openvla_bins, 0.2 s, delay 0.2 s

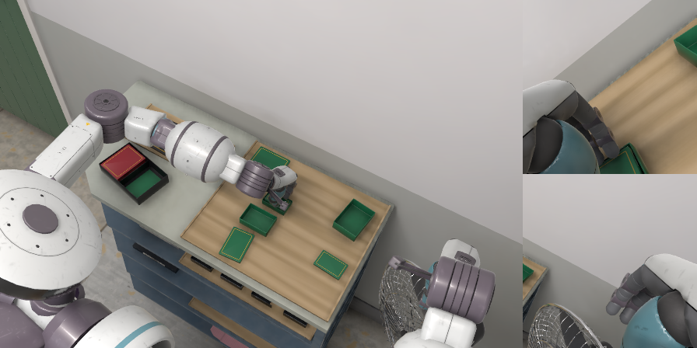R 344 216 1025, -3 58 82, 61 -64 47, 76, tips 22 10 153, 30 107 155, 6 106 155. L 58 74 1615, -5 56 83, -60 65 -47, 22, tips 22 -38 152, 30 -79 154, 6 -82 155. Base. Camera 2267, 3 -58 -81

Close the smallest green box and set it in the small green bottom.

128 128 128 128 128 128 163 128 128 128 128 128 128 128 128 128 128 128 128 128 128 128 52 126 140 130 128 123 129 128 125 129 128 128 128
